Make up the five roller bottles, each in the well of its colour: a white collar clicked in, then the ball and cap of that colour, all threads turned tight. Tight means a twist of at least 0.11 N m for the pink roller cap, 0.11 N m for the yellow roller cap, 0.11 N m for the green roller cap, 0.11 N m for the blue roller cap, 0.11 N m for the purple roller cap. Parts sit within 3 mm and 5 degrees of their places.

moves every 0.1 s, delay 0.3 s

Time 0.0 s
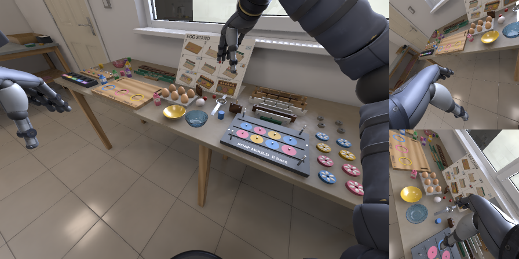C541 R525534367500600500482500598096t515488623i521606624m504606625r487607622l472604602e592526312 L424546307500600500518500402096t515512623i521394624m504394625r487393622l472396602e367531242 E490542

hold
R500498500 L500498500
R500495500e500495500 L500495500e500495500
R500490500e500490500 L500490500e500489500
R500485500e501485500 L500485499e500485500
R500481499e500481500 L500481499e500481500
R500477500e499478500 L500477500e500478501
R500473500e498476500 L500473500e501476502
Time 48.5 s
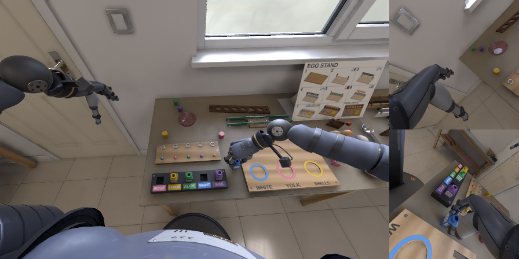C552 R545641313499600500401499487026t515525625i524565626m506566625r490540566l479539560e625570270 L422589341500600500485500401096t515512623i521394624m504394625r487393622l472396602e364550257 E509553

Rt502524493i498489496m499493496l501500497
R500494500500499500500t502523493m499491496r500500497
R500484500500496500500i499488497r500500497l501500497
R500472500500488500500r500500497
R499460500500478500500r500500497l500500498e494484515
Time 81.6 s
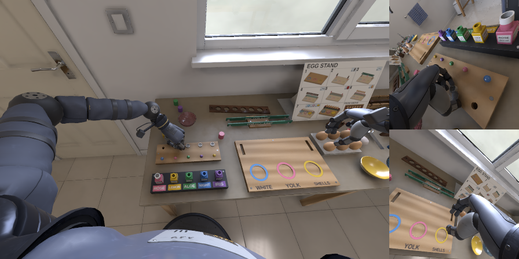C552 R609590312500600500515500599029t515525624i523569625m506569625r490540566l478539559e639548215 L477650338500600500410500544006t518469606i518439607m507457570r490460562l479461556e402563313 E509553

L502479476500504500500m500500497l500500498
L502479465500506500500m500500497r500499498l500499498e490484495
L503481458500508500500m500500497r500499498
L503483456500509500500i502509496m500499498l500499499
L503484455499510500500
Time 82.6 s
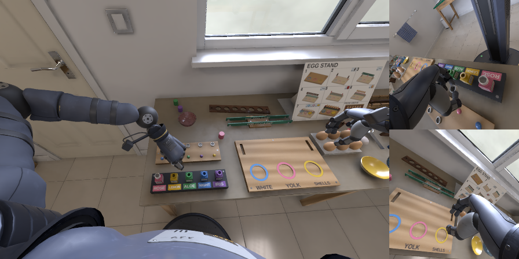C552 R609589312500600500515500599029t515525624i523569625m506569625r490540566l478539559e639548214 L480632304500600501422500563007t518469607i519439608m507455563r490459556l478459551e393551308 E509553

L500498494
hold
hold
L499506502500500498500
L499512503501500496500
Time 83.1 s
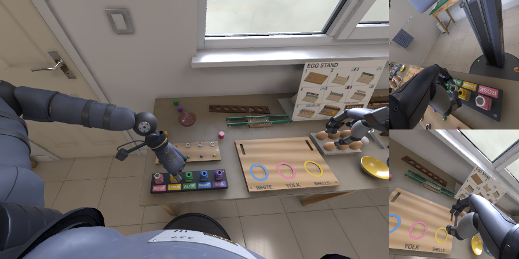C552 R609589312500600500515500599029t515525624i523569625m506569625r490540566l478539559e639548214 L481629297500600500425500566007t518469607i519439608m507455563r490457556l478459551e393550307 E509553

L499513502501500496500
L499510501
L500508500
L501507499
L500504500
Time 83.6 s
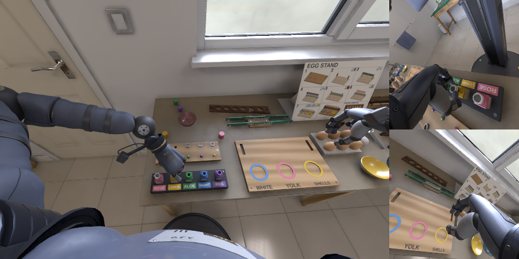C552 R609589312500600500515500599029t515525624i523569625m506569625r490540566l478539559e639548214 L480634298505600501425503566007t518469607i519439608m507455563r490457556l478459551e392553306 E509553

hold
hold
L500501500
Lt500495498i501507496
L500500500t500498499i500502499
L500499500t500501500i500499500
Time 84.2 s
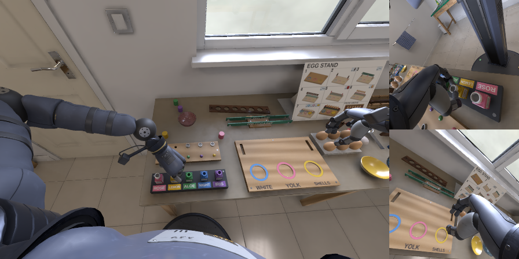C552 R609589312500600500515500599029t515525624i523569625m506569625r490540566l478539559e639548215 L480636298505600501425503566007t518469607i519439608m507455563r490457556l478459551e392555306 E509553

L500497500t500503500i500498500
L500494500t500504501i500497500
L500492501500500503500t500504501i500496500
L501491501499500505500t500502500m500501502r500501502l500501501
L501494500t499500499i499498500m500501506r500502504l500501503
Lm500501508r500503505
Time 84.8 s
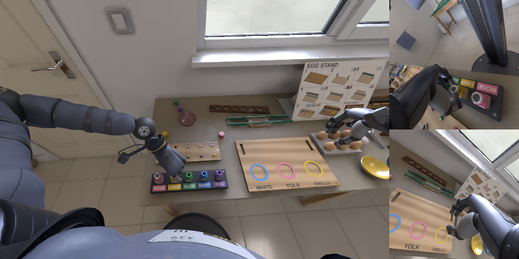C552 R609589312500600500515500599029t515525624i523569625m506569625r490540566l478539559e639548215 L480633298503600501425502566012t518473607i518435608m507455563r490457556l478459551e392553307 E509553

Li499500499m500501507r500501506l501501506
Lm500500505l500500504
Lt500496500i500505500m500500504r500500505l501501505
L500501500t500495500
Li501505500
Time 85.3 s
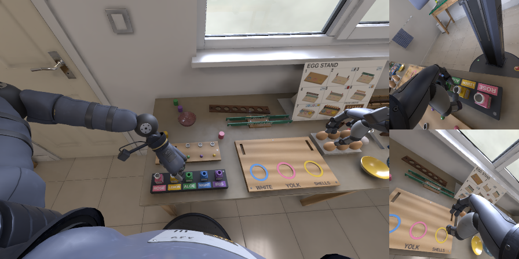C552 R609589312500600500515500599029t515525624i523569625m506569625r490540566l478539559e639548215 L480632298500600500425500566013t517473606i517434608m507457572r490459563l478460557e393552308 E509553

L500502500t500497500i501506500
Li501505500
L500501500t500498500i500505500e503497502
L500502500t500498500i500505500
L500506500t500497500i500505500
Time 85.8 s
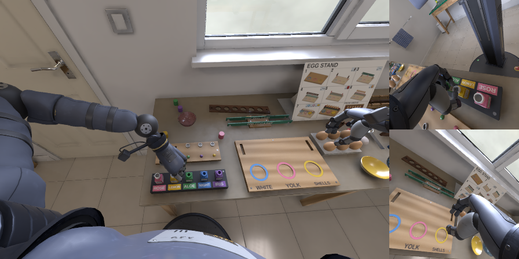C552 R609589312500600500515500599029t515525624i523569625m506569625r490540566l478539559e639548215 L480633298500600500425500566003t517467607i519442608m507457574r490460566l479461559e393552308 E509553

L500510500t500497500i501505500
L499513500t500497500
L498517500t500498501
hold
L497515501t500498502i499499503
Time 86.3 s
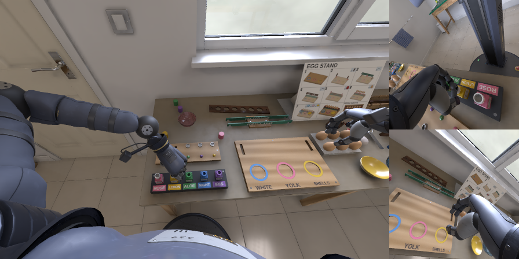C552 R609590313500600500515500599029t515525624i523569625m506569625r490540566l478539559e639548215 L481635299501600500424500566000t517463605i520450605m507457574r490460566l479461559e394553309 E509553

L497515501
Lt500498503
L497514501t501505503i498488504
L497506501t500515503i496477504
L498498501t500517503i496473504
L499490503t500520504i496475503
